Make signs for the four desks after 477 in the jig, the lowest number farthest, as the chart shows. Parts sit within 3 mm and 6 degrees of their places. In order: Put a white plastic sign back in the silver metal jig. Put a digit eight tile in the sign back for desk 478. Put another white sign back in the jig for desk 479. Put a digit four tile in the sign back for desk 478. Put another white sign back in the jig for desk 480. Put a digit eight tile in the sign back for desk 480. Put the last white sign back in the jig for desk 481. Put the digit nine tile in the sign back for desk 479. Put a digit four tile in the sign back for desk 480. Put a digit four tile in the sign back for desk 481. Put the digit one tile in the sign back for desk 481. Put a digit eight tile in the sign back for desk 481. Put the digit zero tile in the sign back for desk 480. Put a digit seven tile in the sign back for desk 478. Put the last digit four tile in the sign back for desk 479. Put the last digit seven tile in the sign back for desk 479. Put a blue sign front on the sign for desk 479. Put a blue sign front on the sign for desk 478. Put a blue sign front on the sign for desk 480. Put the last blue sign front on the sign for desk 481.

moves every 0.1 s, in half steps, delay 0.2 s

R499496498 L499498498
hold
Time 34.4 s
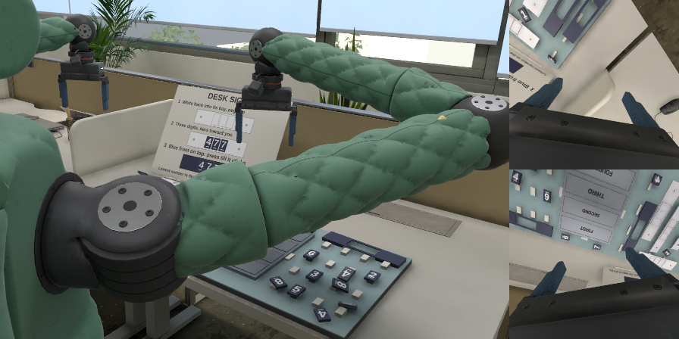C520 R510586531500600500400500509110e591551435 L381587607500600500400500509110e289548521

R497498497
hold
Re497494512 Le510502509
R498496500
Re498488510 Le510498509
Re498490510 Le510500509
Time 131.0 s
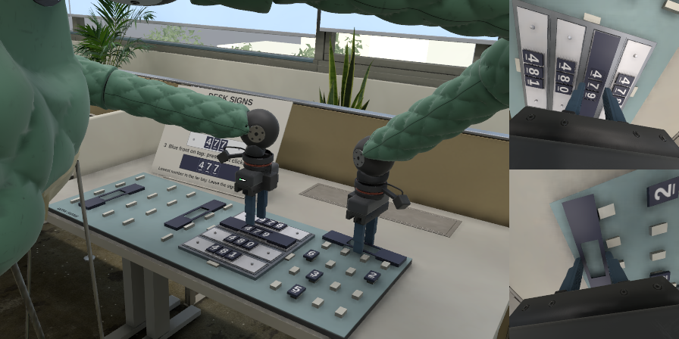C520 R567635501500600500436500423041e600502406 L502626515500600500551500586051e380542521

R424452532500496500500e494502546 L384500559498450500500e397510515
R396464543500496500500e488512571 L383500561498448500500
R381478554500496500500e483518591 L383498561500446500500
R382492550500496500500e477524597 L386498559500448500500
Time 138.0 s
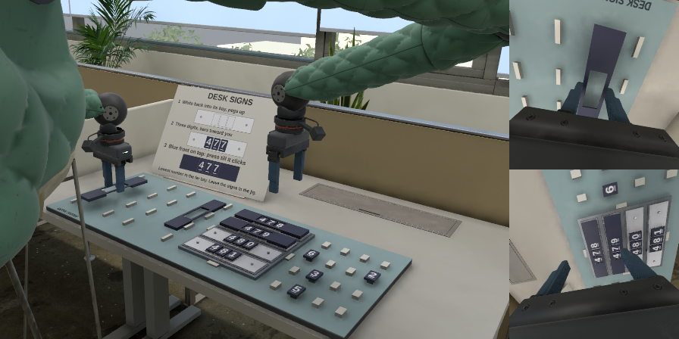C520 R530608514500600500442500418110e598500420 L416628560500600501428499569042e300543517

R581498440 L602492423498552500500e585506524
R569496448 L603496421500552500500e592508521
R552494458 L599496422500552500500e594508518
R535496470 L601498421500552500500e599508515
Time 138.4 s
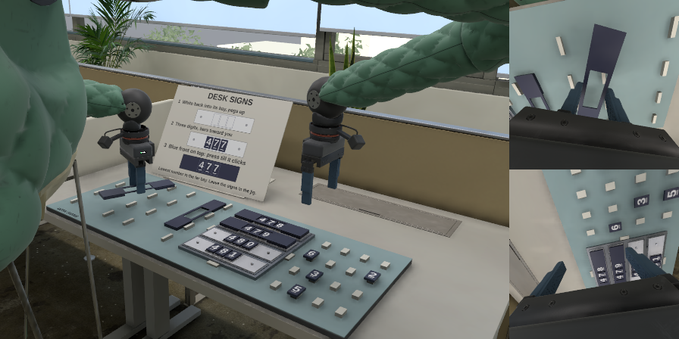C520 R545608503500600500442500418110e601496403 L435626546500600500454500589042e316543522

R521498481 L603498421500552500500e606508513
R508500492 L602498423500550498500e607504511
R500500498 L600498423499550498500
R498500500 L601498421498552500500
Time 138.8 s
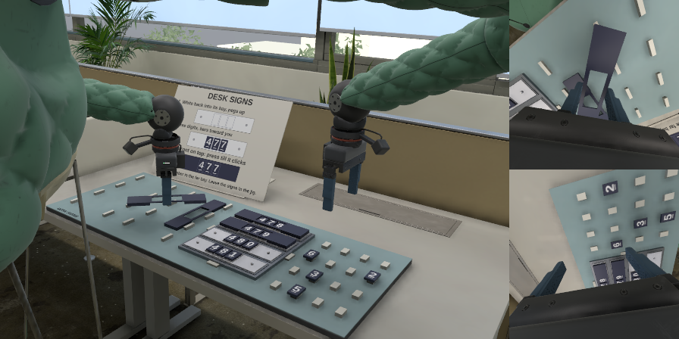C520 R552608498500600500442500418110e601495397 L456626530499600500490499600042e335544524

L600496423500552500500
L603494419500552500500
R497496497 L596498424500548500500e619498487
L586508431500544498500e605500484
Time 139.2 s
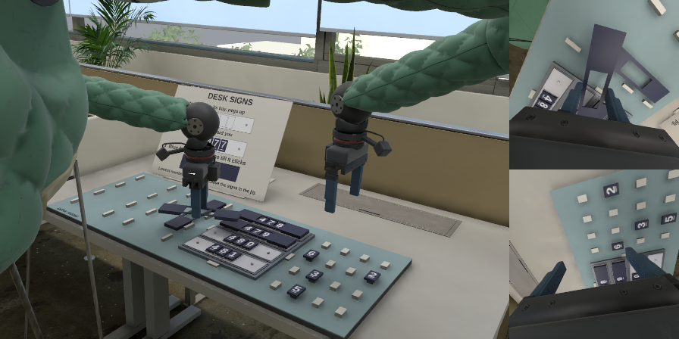C520 R552609498500600500442500418110e602495397 L478626514499600500528500596042e358545524

L569516448500536498500
L544520464500524498500
L526514478500514498500
L509510488
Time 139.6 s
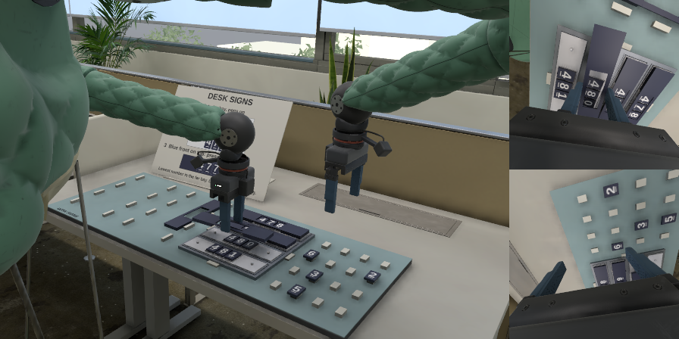C520 R552609498500600500442500418110e601495397 L495629501499600500555500584042e375545521

L499506496
L496502499500500500500
L498498500
hold
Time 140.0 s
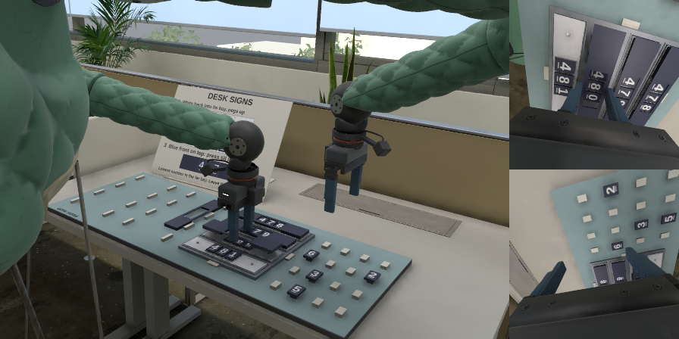C520 R552609498500600500442500418110e601495397 L498632499500600500558500581042e376546520

hold
L498506500
L498512500
L498514500
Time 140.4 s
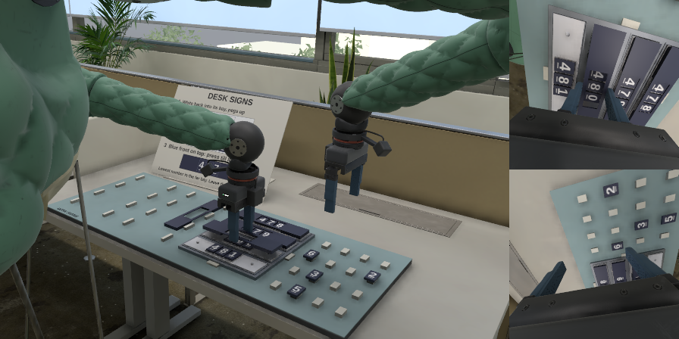C520 R552609498500600500442500418110e602495397 L498632499500600500558500581042e377546520

L499510498
hold
L499500498500500500510
L498498500500500500506
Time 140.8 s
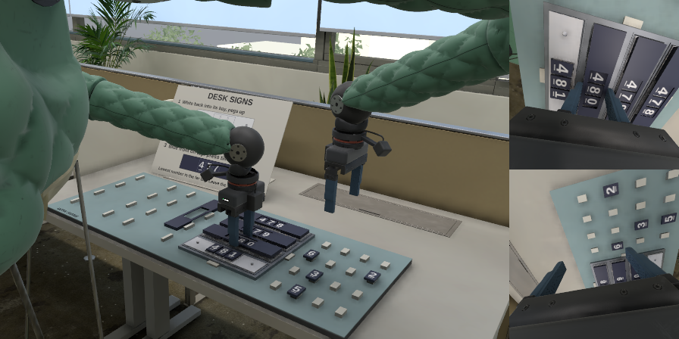C520 R552609498500600500442500418110e601495397 L498635499500600500558500581042e377548519

L498498500
hold
L498494500
L499482498
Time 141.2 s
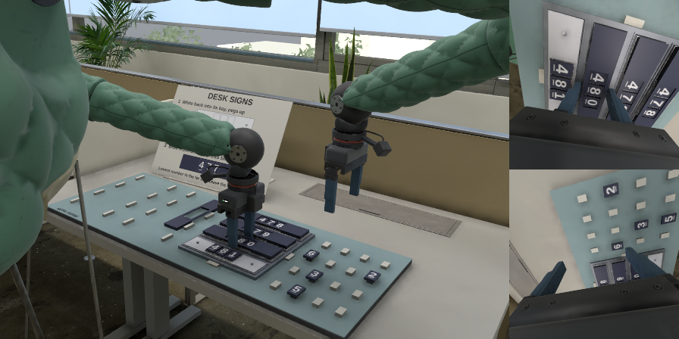C520 R552609498500600500442500418110e601495397 L498635499500600500558500581048e377548519

L499470498
L499474498
L499486498500500500480
L497498497
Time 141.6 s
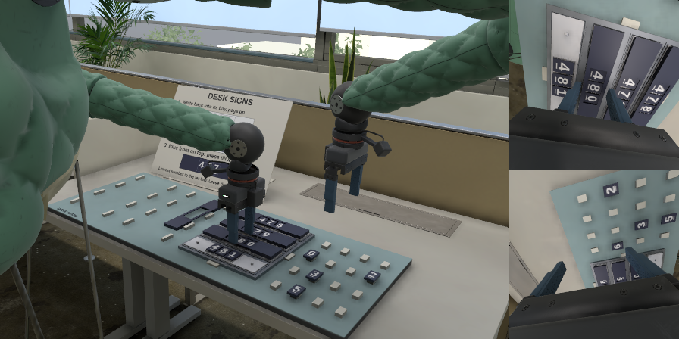C520 R552609498500600500442500418110e601495397 L498631499500600500558500581048e377546520

L496502499
L498508500
L499508498
L499510498
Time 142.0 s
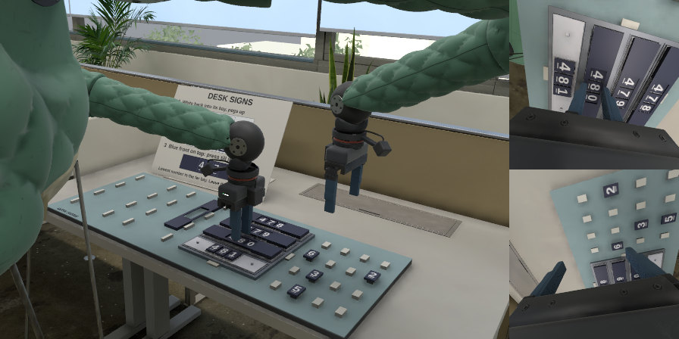C520 R552609498500600500442500418110e601495397 L498633499500600500558500581028e376547520

L499510498
L499514498
L497522497
L496530499
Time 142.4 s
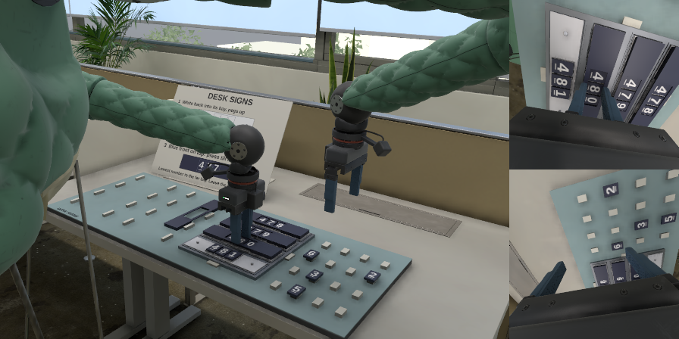C520 R552609498500600500442500418110e601495397 L498634499500600500558500581028e377548519

L496536499e515514489
L497536497
hold
hold
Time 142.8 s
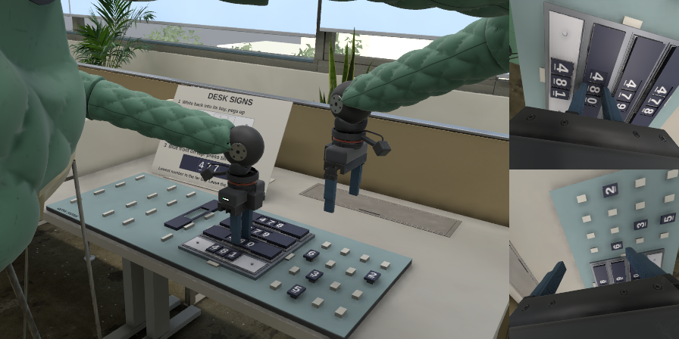C520 R552609498500600500442500418110e601495398 L498634499500600500558500581028e378547519

hold
L497514497
L497492497
L497476497
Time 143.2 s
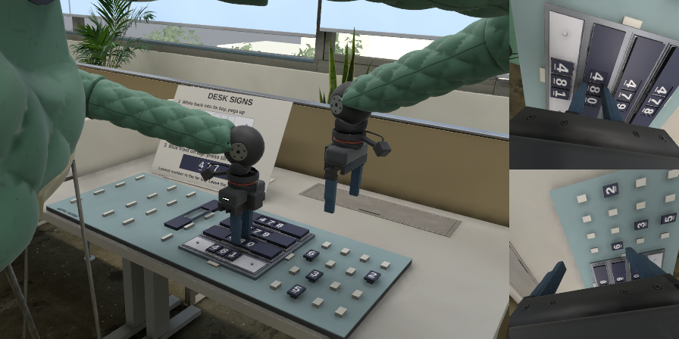C520 R552609498500600500442500418110e601495398 L498634499500600500558500581028e378547519

L496464499500504500523
L485458509500516500500
L471462524500532500500
L452474552500562500500
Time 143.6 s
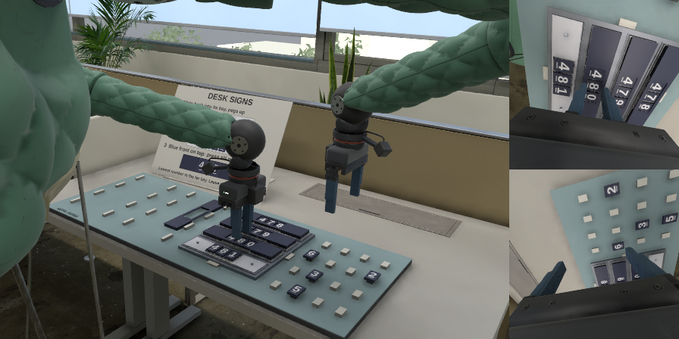C520 R552609498500600500442500418110e602495397 L497628501499600500564500576043e376544521

L436490570500586500500e457448530
L429498583500598500500e449444530
L430498581500598500500e452452525
L428496579500598500500e451456521
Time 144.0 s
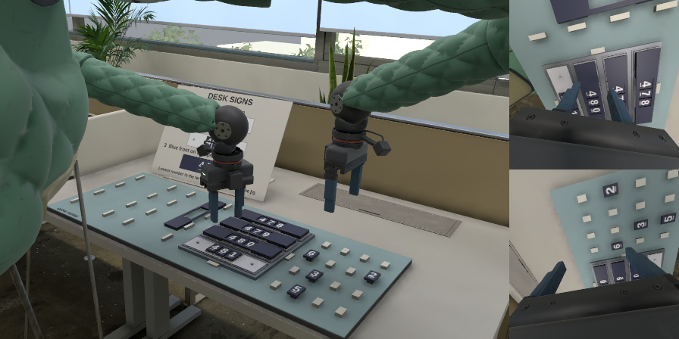C520 R552609498500600500442500418110e601495397 L484626516500600500597500526051e365533528

L429496577500598500500e454460517
L436496570500588500500e462468513
L447498561500574500500e469476509
L462500542500554500500
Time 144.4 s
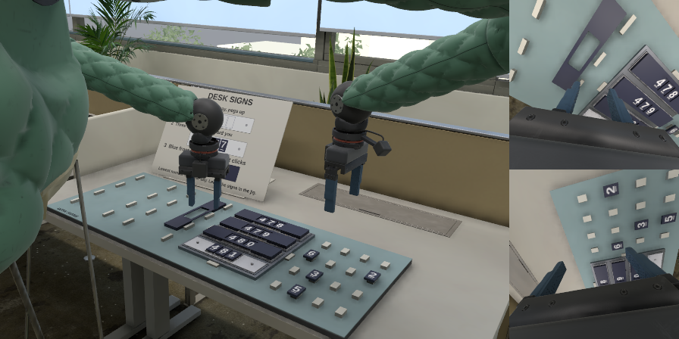C520 R552609498500600500442500418110e602495397 L470626532500600500592500462051e354523532

L475500525500534500500
L487502509500516500500
L495502503500506500500
L499502498
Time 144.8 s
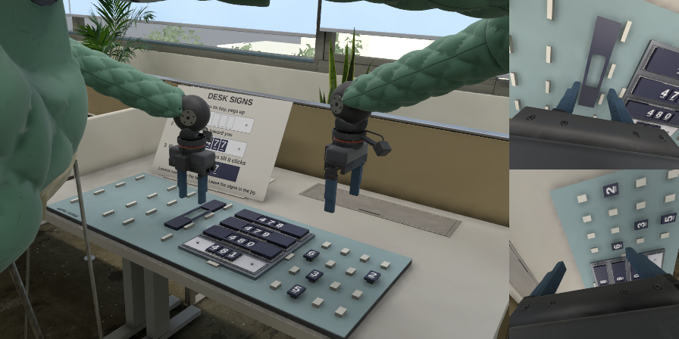C520 R552609498500600500442500418110e602495397 L466627537500600500582500442051e349521533

hold
hold
hold
L498526500503500503500
L498552500505500505500
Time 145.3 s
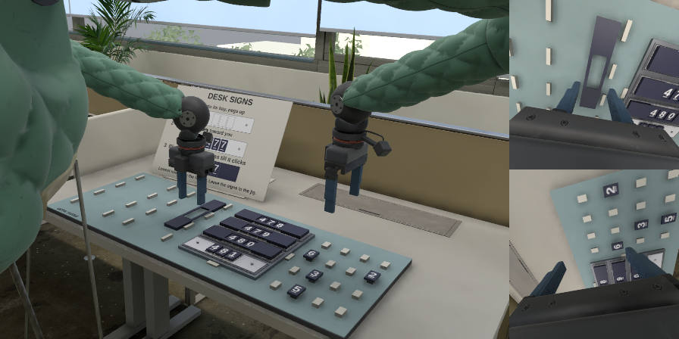C520 R552609498500600500442500418110e602495397 L466627537500600500582500442051e350521533

L499552498503500505500
L498532500
L498516500
L496506499
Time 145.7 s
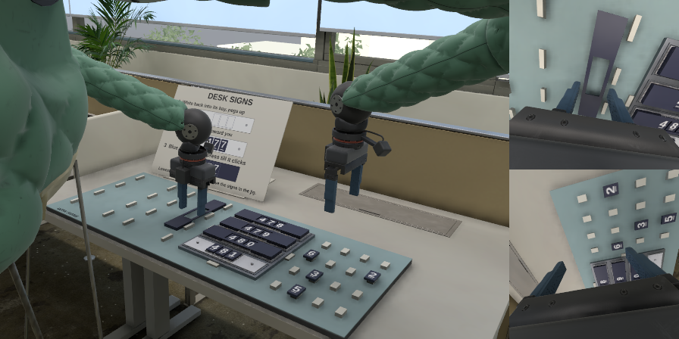C520 R552609498500600500442500418110e601495397 L466637537497600502582504442051e353526531

L497500497
L499498498502500500486
hold
hold
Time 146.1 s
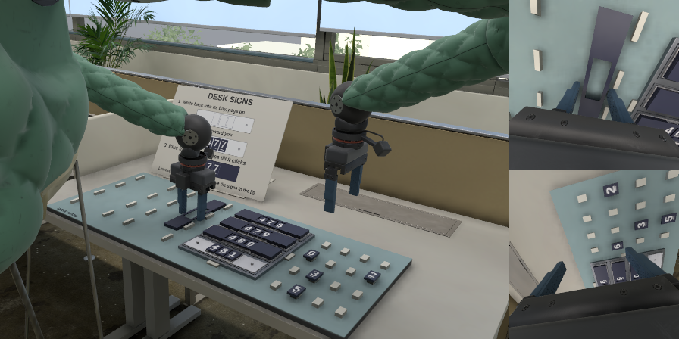C520 R552609498500600500442500418110e602495397 L466638537497600502582504442051e353527531

hold
L496496499
L499484498500500500493
L500470494500496500500e510488502
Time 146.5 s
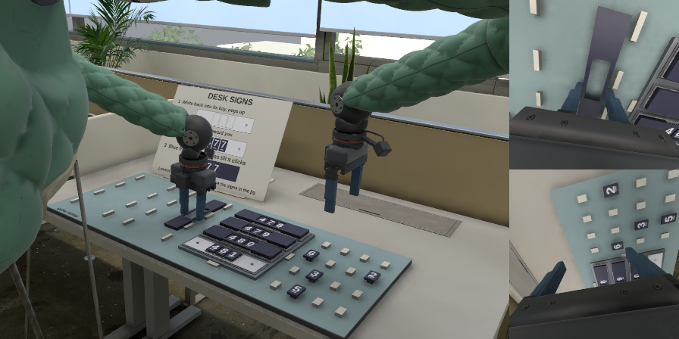C520 R552609498500600500442500418110e601495397 L466638537497600502582504442042e354527531

L507458481500484500504e512486503
L518450463500468498500e516492502
L534458430499444498500e528512495
L547466405499420498500e538526489
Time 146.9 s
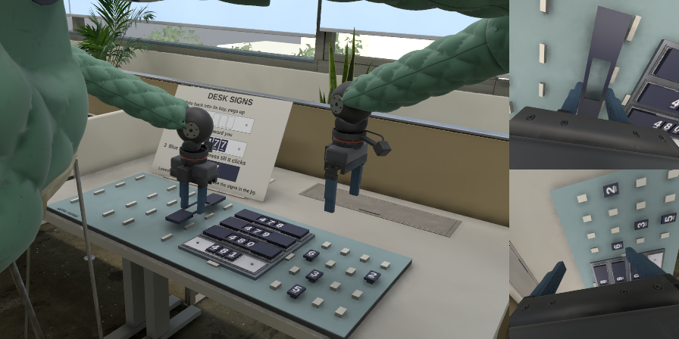C520 R552609498500600500442500418110e602495397 L468630533497600502588504452042e354524532

L553478390499408498500
L553490390500406498500
L553498392500408498500
L553498390500406498500
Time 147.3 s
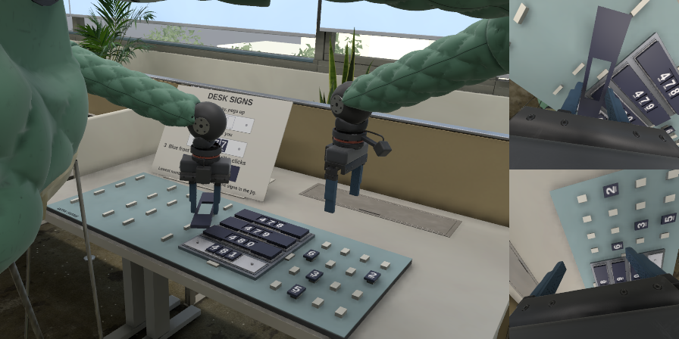C520 R552609498500600500442500418110e601495397 L480626509498600500598502520042e361531529

L549502397500412498500e557564465
L542512408502422499500e553562464
L532520430502440499500e544556466
L522520454500460498500e530542473
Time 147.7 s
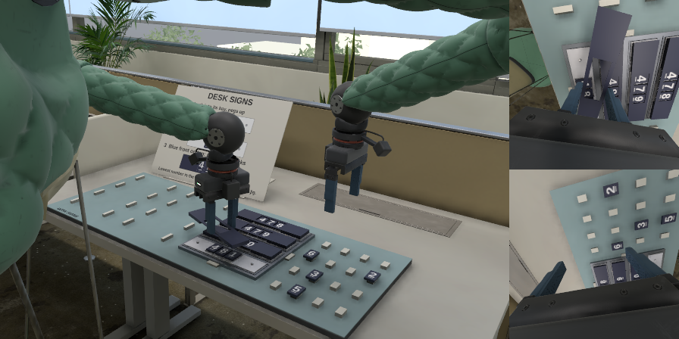C520 R552609498500600500442500418110e602495397 L489627491499600500573501568042e371543523

L511514474500476498500
L503508488
L499504496
hold
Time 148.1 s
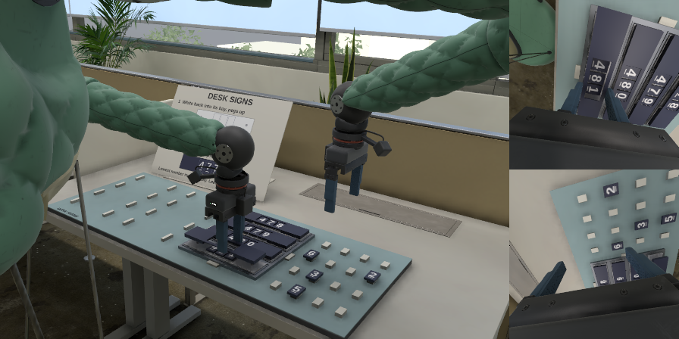C520 R552609498500600500442500418110e601495397 L493631485500600500558500581042e374549519

hold
hold
L499504498
L499512498
L498514500502500500500
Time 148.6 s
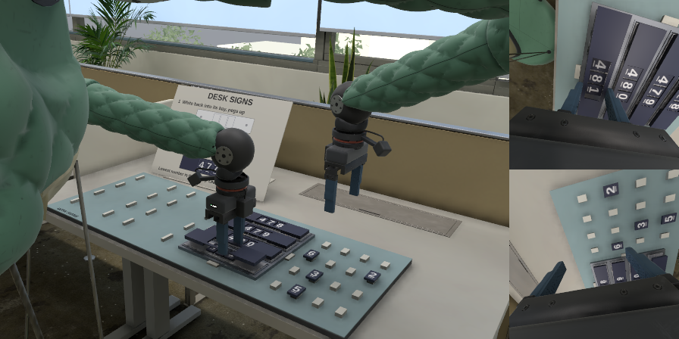C520 R552609498500600500442500418110e601495397 L493632485500600500558500581042e374550519

L498510500
L498504500
L498502500500498500510
L498502500500498500506
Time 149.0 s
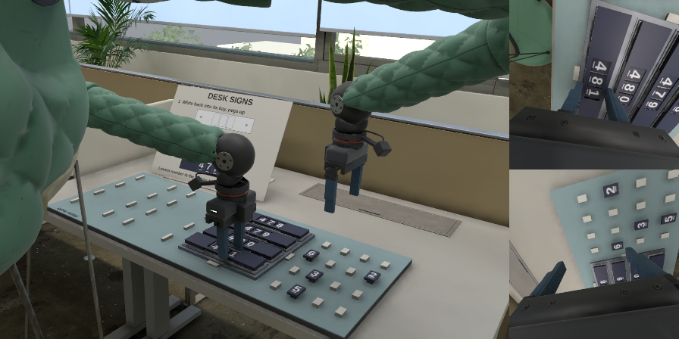C520 R552609498500600500442500418110e601495397 L493634485500600501559500581042e374551518

hold
hold
L498494500
L496482499
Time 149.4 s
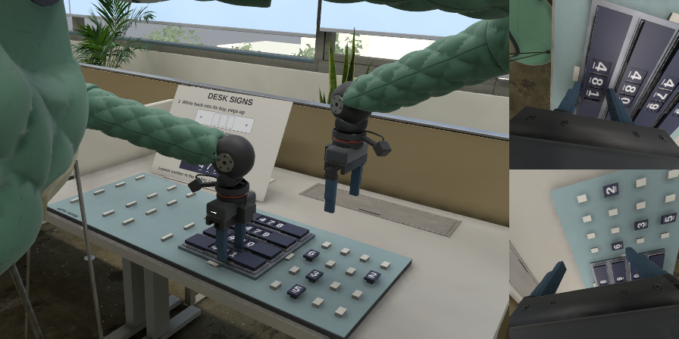C520 R552609498500600500442500418110e601495397 L493635485500600501558500582048e374551518

L494472500
L491474502498500500500
L489484503498500500481
L489496503
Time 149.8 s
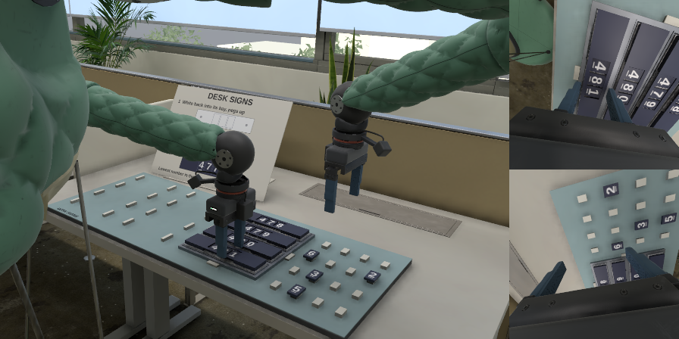C520 R552609498500600500442500418110e601495397 L492632485500600501558500582048e373550519

L490504506
L493508504
L494508500
L496510499
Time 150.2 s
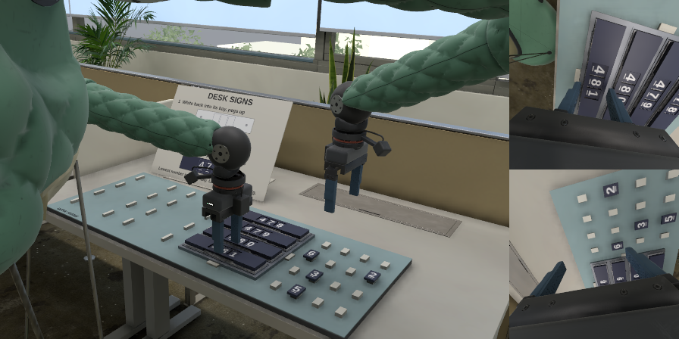C520 R552609498500600500442500418110e601495397 L491632486500600500558500582048e371550519

L496512499
L499514498
L499520498
L499528498
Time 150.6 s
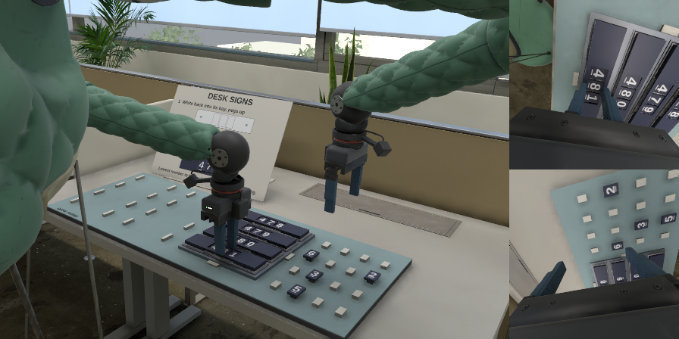C520 R552609498500600500442500418110e601495397 L490634487500600500558500582029e371551519

L499534498
L499536498
hold
hold
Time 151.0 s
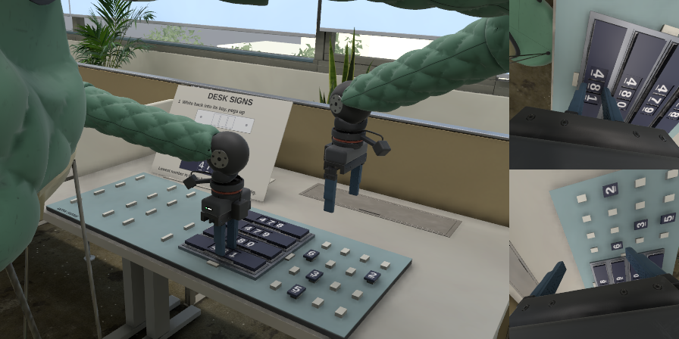C520 R552609498500600500442500418110e601495398 L490634487500600500558500582029e372551518

hold
L497512497
L497492497
L499476498e502486507
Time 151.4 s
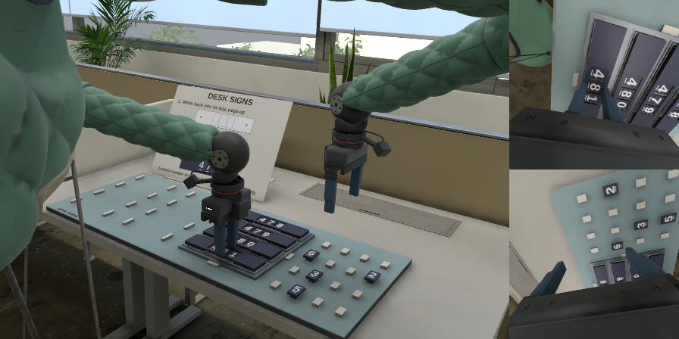C520 R552609498500600500442500418110e601495398 L490634487500600500558500582029e372551518

L496462499500502498540
L484452504500502498540
L469448515500500500540
L449446530500500500540
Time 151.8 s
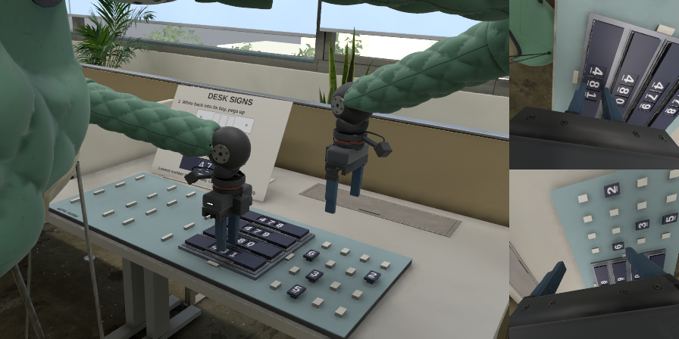C520 R553609498500600500442500418110e602495397 L490629487500600500558500581033e370548521

L433448545500500500540
L422448556500500500527
L422450554
L421448552e425456520
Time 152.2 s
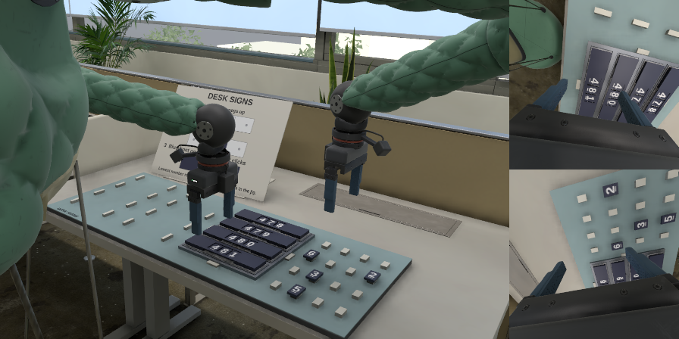C520 R552609498500600500442500418110e601495397 L479618494500600500558500581110e356540526

L423450550
L435468545
L445488536
L463496524
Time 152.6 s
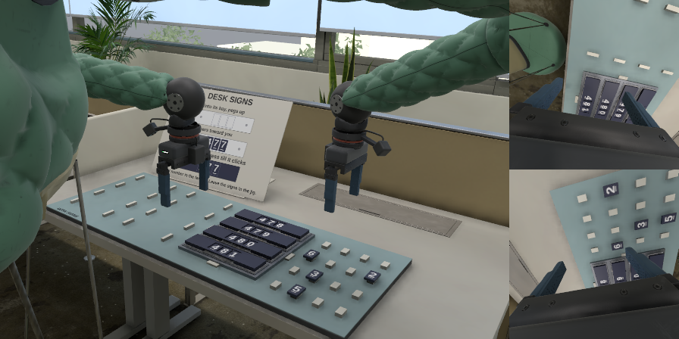C520 R552609498500600500442500418110e602495397 L463609506500600500558500581110e339532529

L478498515
L488500505
L494504500
hold
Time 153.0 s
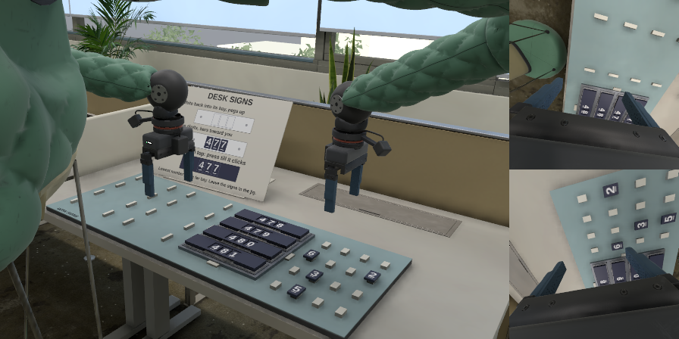C520 R552609498500600500442500418110e601495397 L456608511500600500558500581110e333531529

hold
hold
hold
hold
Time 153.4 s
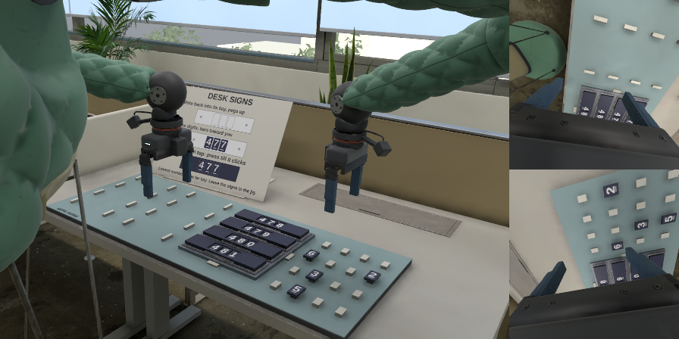C520 R552609498500600500442500418110e601495397 L456609511500600500558500581110e333531529

hold
hold
hold
hold
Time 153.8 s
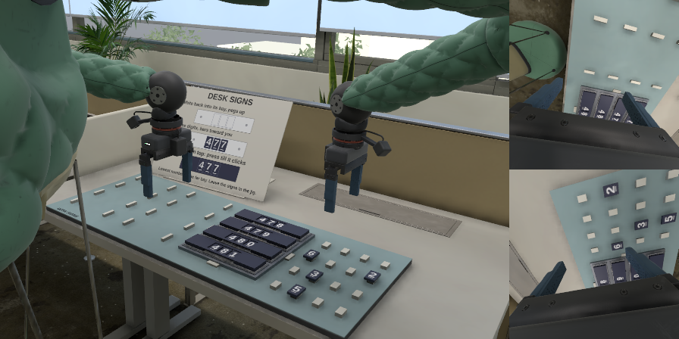C520 R552609498500600500442500418110e601495397 L456609511500600500558500581110e333531529

hold
hold
hold
hold
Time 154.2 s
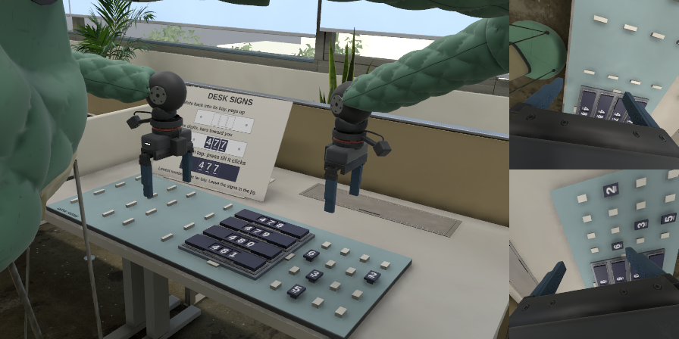C520 R552609498500600500442500418110e601495397 L456609511500600500558500581110e333531529

done
